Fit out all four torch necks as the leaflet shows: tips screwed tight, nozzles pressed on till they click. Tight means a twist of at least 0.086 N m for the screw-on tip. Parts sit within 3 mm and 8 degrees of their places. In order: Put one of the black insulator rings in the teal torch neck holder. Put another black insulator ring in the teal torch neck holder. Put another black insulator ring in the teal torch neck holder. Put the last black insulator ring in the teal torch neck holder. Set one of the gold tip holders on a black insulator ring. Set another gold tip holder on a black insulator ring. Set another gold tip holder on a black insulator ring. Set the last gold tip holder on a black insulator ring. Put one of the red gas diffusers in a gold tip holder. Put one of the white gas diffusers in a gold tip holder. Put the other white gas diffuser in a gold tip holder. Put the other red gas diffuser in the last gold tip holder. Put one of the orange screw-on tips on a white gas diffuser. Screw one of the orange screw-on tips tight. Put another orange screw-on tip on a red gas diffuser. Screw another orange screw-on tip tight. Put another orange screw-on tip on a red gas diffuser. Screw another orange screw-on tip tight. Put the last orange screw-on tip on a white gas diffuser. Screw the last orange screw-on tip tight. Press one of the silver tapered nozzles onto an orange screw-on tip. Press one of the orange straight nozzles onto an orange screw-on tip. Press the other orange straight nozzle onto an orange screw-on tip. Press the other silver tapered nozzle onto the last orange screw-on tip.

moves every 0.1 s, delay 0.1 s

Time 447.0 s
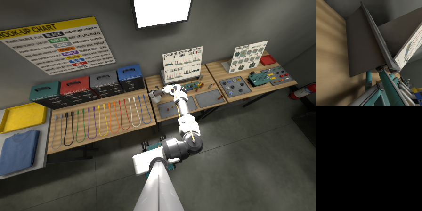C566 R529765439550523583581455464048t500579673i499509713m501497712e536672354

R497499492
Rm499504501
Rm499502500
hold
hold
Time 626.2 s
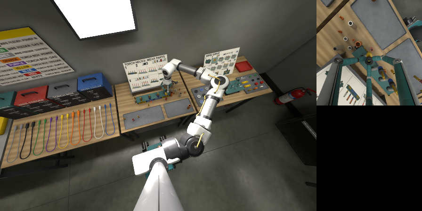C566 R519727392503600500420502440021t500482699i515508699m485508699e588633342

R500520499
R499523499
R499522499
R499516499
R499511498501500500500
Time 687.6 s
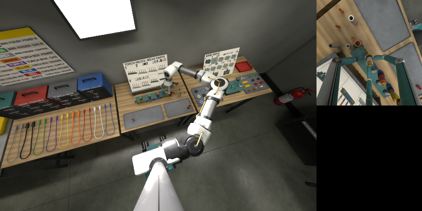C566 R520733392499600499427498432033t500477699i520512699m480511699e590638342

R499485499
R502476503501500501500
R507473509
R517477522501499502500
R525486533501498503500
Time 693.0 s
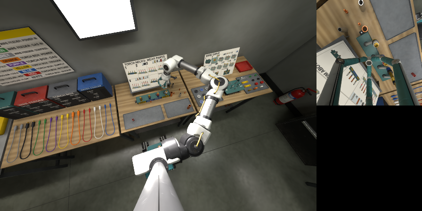C566 R505718398488599504432495427016t500486699i511507699m486508699e585634343

R439483468499499499500
R438487468499499499500
R438493469
R438497469499500499500
R439502469e453494511
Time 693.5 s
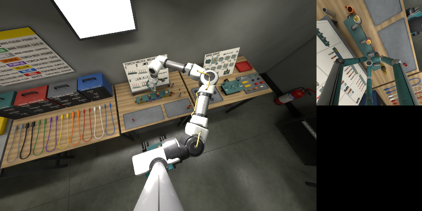C566 R480713386490599503432495427016t500486699i511507699m486508699e568629349

R441505470e453495509
R446508473e456500508
R454510477500500500500
R465511482
R476510487
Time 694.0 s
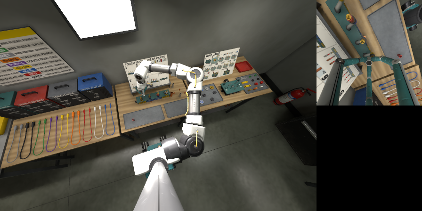C566 R458718375491600502432495427016t500486699i511507699m486508699e551629353

R486507492i489494496m513491495
R493503495
R497500498
hold
hold
hold
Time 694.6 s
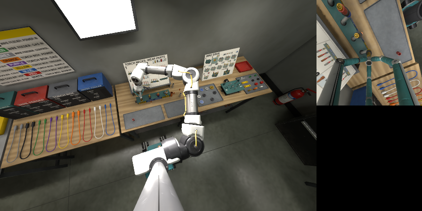C566 R456719374491600502432495427016t500486699i511507699m486507699e547630354

hold
R500499499
R500500499
hold
hold
R500499499
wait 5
R499504498502500499500
R499510498
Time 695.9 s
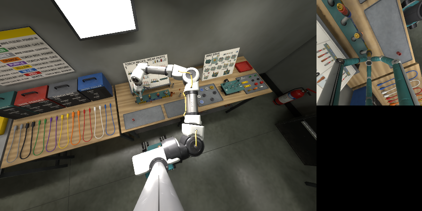C566 R456720374491600502432495427016t500486699i511507699m486507699e547630354

R499513497502500500500
R499514498
R500513498
R500514498
R499517498
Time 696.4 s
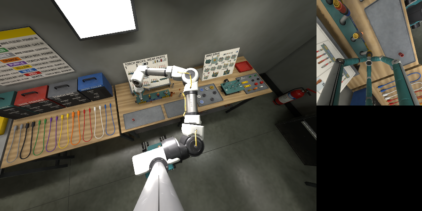C566 R456726374491600504432497427016t500486699i511507699m486507699e547632354

R499519499i490495496m514491494
R499517499
R499513499
R500507498
hold
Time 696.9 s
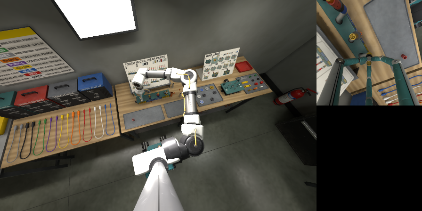C566 R456732374491600504432497427016t500486699i511507699m486507699e546636355

hold
R499500499
R499500499
hold
Rt500505499i495497499m507496498
R499500499501499500500t500501500i499500500m500500501
R499500499501498499500t500499500i501500500m499500500
Rt500498500i501501500m499501500
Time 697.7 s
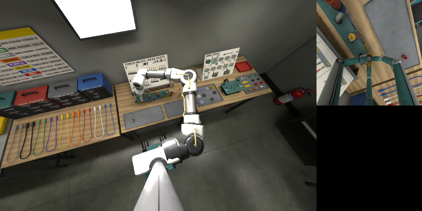C566 R456733374491599504432497426018t500485699i512507699m485508700e546636355

Rt500498499i502501499m499501499
R499499499500500500500t500497500i502501500m498501500
Rt500495500i505503500m496502500
R500498498t500495501i505503501
R500497498
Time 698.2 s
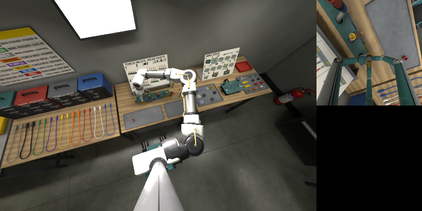C566 R456733374491600504433498426028t500479699i517510699m481510699e546636355

R500492498t500497500i503502500m498502500
R499485498t500498500
R500477493
R500473485
R498475470499501499500
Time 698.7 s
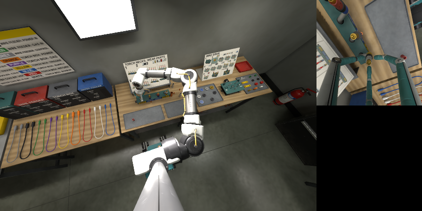C566 R456728373491600504433497426036t500476699i521512699m479512699e547632354

R493481457499502498500e494482496
R486496447499503497500e482487497
R479511444499503497500e470493498
R475525445498503497500e463505500
R473533449498504497500
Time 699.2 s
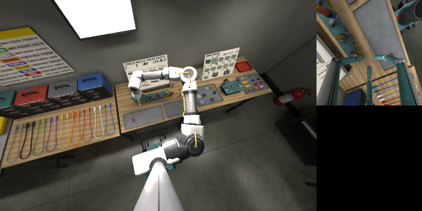C566 R450726353495600504431499428036t500476699i521512699m479512699e539627353

R472539453498504497500
R472543456498504497500
R472544460498503497500
R474544463499503498500
R478539469499502498500
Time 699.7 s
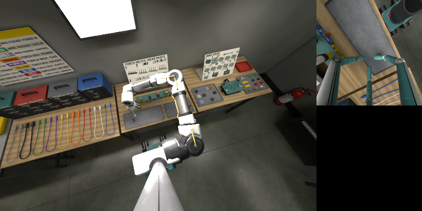C566 R440744335500600501427500432036t500476699i521512699m479512699e519636352

R482533476
R488525483
R492518489500501500500
R496510494
hold
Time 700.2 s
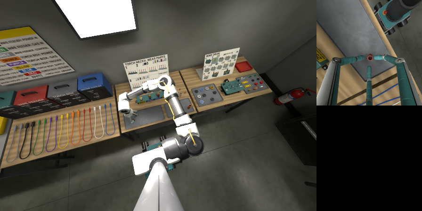C566 R435754329501600500426501433036t500476699i521512699m479512699e511643351

hold
hold
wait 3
R500504499
R500510499
R500516499
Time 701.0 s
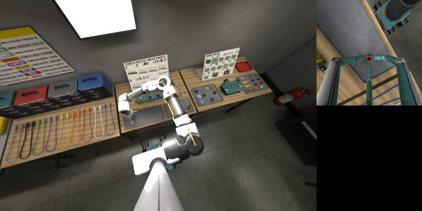C566 R435757328501600500426500433036t500476699i521512699m479512699e510644351

R500517499
R499515499
R500511499t500503500i498499500m502499500
R499507499t500505500i496498500m504498500
Rt500505500i496498500
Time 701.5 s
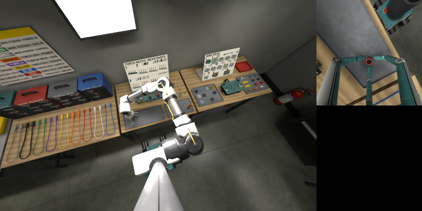C566 R435763328501600500426500433029t500480699i518511699m482511699e509648351

Rt500505500i496498500m504498500
Rt500505500i496498500m504498500
Rt500505500i497498500m504498500
Rt500505500i497497500m503498500
Rt500501500i496497500m504497500
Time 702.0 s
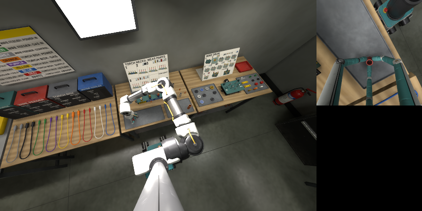C566 R435763328500600500426500433019t500486700i514509699m486509699e509648351

Rt500503498i496497498m504497498
R500496499t500508497i491495496m509494496
R500490499t500512496i487493495m513493495
R502479502i487493495
R507468507t500510497m512492495
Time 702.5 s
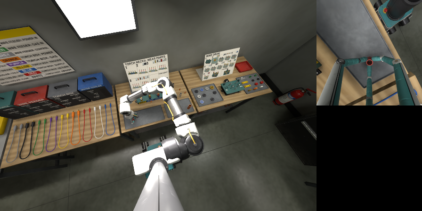C566 R435759329500600500426501433016t500487699i513508699m487508699e510646351

R514460516
R522456526
R528457534
R531459538e547476507
R533462540e547479505
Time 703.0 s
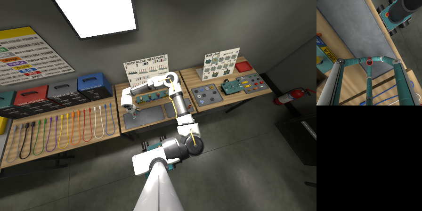C566 R444744340500600500426500433016t500487699i513508699m487508699e525636354

R534464541e546482503
R535466543e545484501
R536467543e543489500
R536468545e543491499
R536470544e540494498
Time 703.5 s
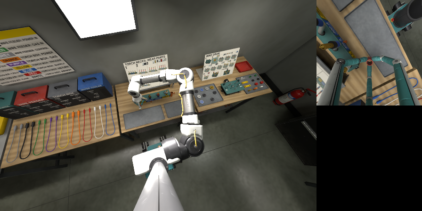C566 R459730358500600500426500433016t500487699i513508699m487508699e543629354

R536472545e537492496
R536475543e534496496
R533479540e529497496
R528484534
R522490526
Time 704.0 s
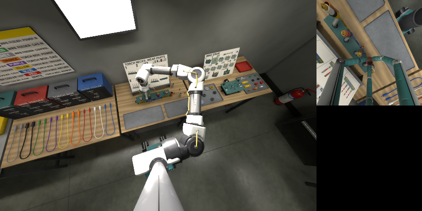C566 R474720377500600500426500433016t500487699i513508699m487508699e556627352

R515496518
R508500510
R503501504
hold
hold
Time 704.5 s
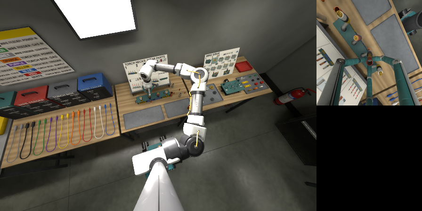C566 R477720381500600500426500433016t500487699i513508699m487508699e559628352

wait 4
R498505499499500499500
R498511499498500497500
R498515499t500509497i486493495
R498514499
R499512499
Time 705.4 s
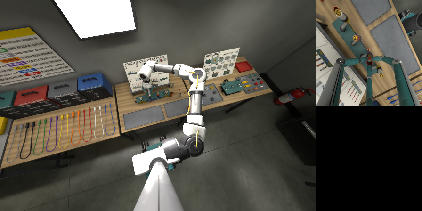C566 R477723381503600498426501433016t500487699i513508699m487508699e556630352

R500513498
R499517498
R499520498
R499518498
R500513499
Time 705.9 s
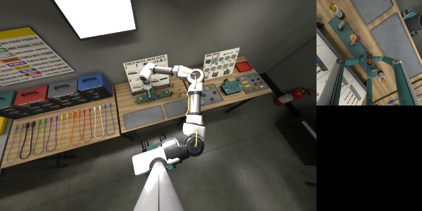C566 R477730381503600498426501433016t500487699i512508699m487508699e556634354

R499507499
hold
hold
R499501499500499500500t500507498i490494496m509495497
R499501499500498500500t500502499i497498499m503498499
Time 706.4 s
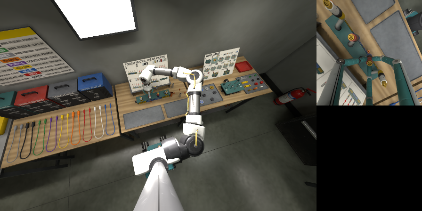C566 R477733381503600498426501433016t500487699i513508699m487508698e555635354

Rt500499500i500501500m499500500
Rt500499500i501501500m499501500
Rt500499500i501501500m498501500
Rt500498500i502501500m498501500
Rt500493500i505502500m495503500
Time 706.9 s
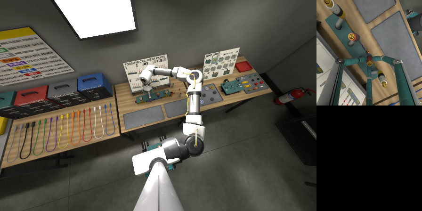C566 R477733381503600498427501432021t500485699i515510699m485509699e555635354

Rm496502500
Rt500495500
R500495499
R500488499
R500478496501495500500m499500500
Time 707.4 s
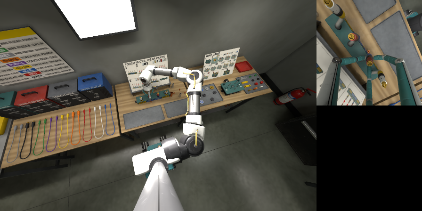C566 R477733381503600498427501432032t500477699i519511699m481511699e556634354

R502468490504484501500m499500501
R505467481507470502500t500504501i497498501m503499501
R510474471511457501500t500503499i496497499m504498499e530480489
R511489466513449500500t500501500i499499500m501500500e531484489
R510506467515444498500t500502499i498499499m502499499
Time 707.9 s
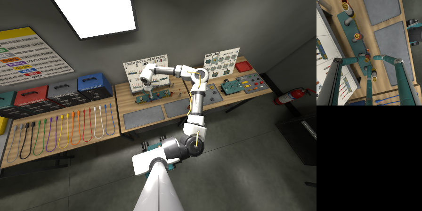C566 R479722375500600508455507411026t500480699i516509699m483510699e564627350

R508521473516443495500t500502500i498499500m502499500
R506530480516442492500t500500501i500501500m501500500
R504534486517443490500t500499500i499500500m501500500e503506501
R502535491518444488500t500500501i501501501m499500501e496504502
R501536495519445486500e489502503
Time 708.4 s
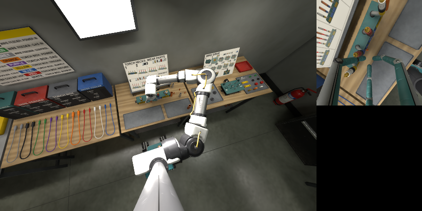C566 R482733367493595531543531415024t500481699i515509699m484509699e567627350

R499537499520447484500e483503505
R499537502519451483500e477506506
R498535505517458484500e480514507
R497530507514467486500e490522508
R497523508511477490500
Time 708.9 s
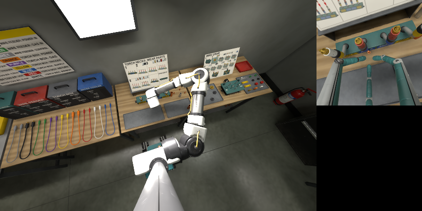C566 R481746370487588546589530467025t500481700i516510700m483509700e559631352

R498515506507486494500
R499508503504493497500
hold
R499499500
hold
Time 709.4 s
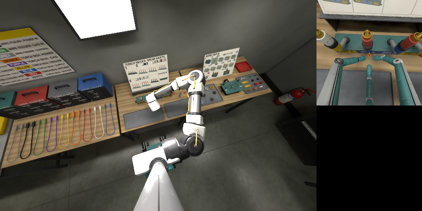C566 R480753373486585551596525485025t500481700i516510700m483509700e558635354

hold
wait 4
R499504502500502500500
R498510505500503501500
R496518510
R495522512
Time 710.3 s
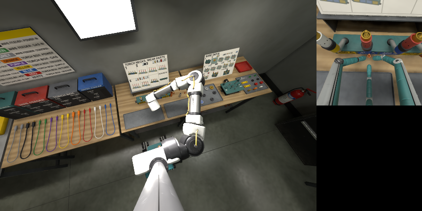C566 R480756374486585551595526483025t500481700i516510700m483509700e557638354

R496522513
R496520511
R497515508e496511502
R497511506t500504500i497498500m503498500e495505501
R498506503t500506500i495497500m505497500e498504501
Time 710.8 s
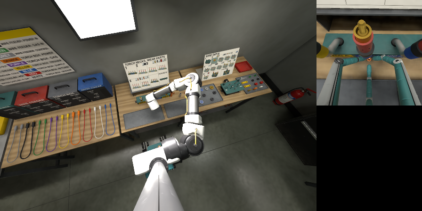C566 R479764379486585551595526482020t500484700i514509700m485508700e554643355

R498503502t500506500i495497500m505497500e500503500
Rt500506500i496497500m505497500
Rt500506500i496497500m505497500
Rt500501500i500499500m505497500
Rt500504498i497496498m504498498
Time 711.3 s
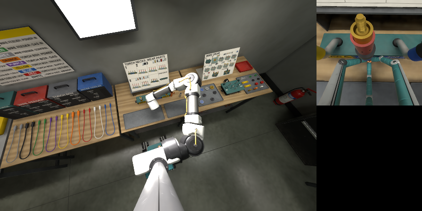C566 R479764380486585551595526483009t500490701i510507700m491505700e554643355

R500499499t500508497i491493496m508495496
Rt500512495i486490494m512493494
Rt500512496i486490494m512493495
Rt500509497i491492496m506497498
Rt500509497i491490496m507497498
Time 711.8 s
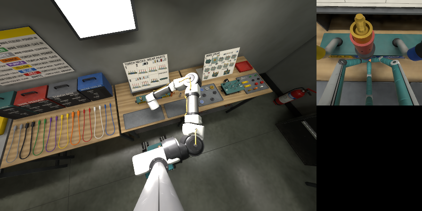C566 R479764380486585551595526483005t500491699i508508699m494503698e554643355

Rt500508497i493490496m505498498
Rt500509497i492489496m506497498
Rt500508497i493489496m506498498
hold
Rt500510497i491488495m507497498
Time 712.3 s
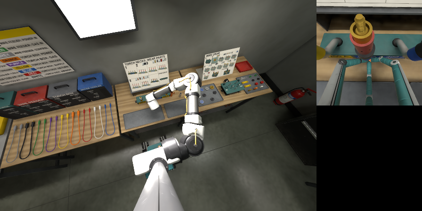C566 R479764380486585551595526482005t500491699i508507699m494503698e554643355

Rt500509497i493489496m505498499
Ri492488495m506498498
R499498499t500511495i490487494m508497497
R500494497t500512496i489486494m509496497
R501488493i491487495m507498498
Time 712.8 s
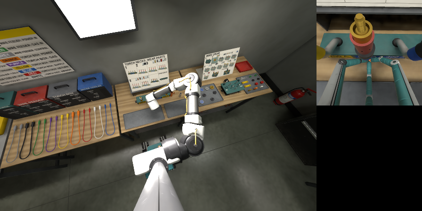C566 R479763379486585551595526482005t500491699i508507699m494503698e554642355

R503481487500500500500t500508497i494488496m504500499
R505478480498500499500
R508479470496500498500t500509497e509483496
R511484460493500498500i491489495m502498499e509485496
R513492454491499497500e509490497
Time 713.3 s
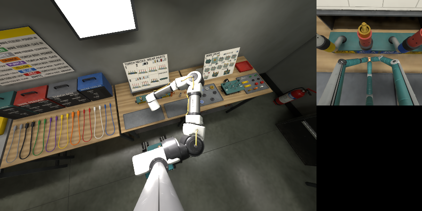C566 R481756370487587548595524482005t500491699i510506699m495504698e557636354

R514497453490499497500e510494498
R512503458491499497500t501510496m501498499
R510506465493500498500
R507507475
R504506483497500499500t501509497i490490495m500498500
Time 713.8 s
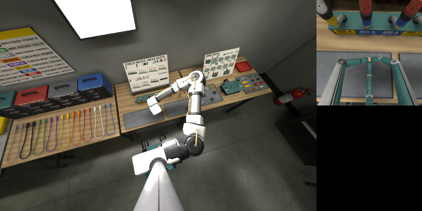C566 R487759353489592538596519480005t500491699i509506699m495504698e559638354

R502504491
hold
hold
hold
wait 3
R499503498502500500500
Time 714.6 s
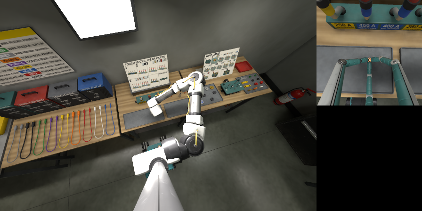C566 R487760352490593536596519480005t500491699i509506699m494504698e559639354

R499508498504500500500
R499512497506500500500
R499512497506500500500e490513503
Re492508502
hold
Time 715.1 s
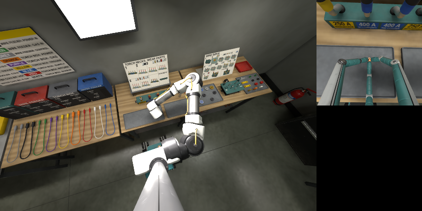C566 R487763352490590542596520481005t500491699i509506699m495503698e555643355

Rt501511496i489489494m501497500
Rt501512496i488488494
Rt501512496i487487493m502496499
Rt501512496m503496499
Rt500506498i494493497m502498499
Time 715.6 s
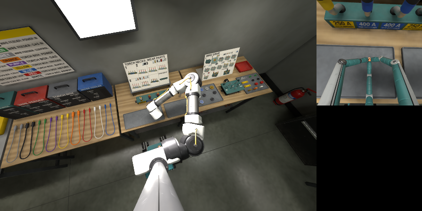C566 R487763352490590543596520481004t500491699i509506699m495503698e554642355

Rt500501500i500500501m500501500
Rt500499500i501501500m499501500
R500500499t500498500i501501500m498501501
Rt500498499i501500499m497501500
Rt500498499i502501499m496502500
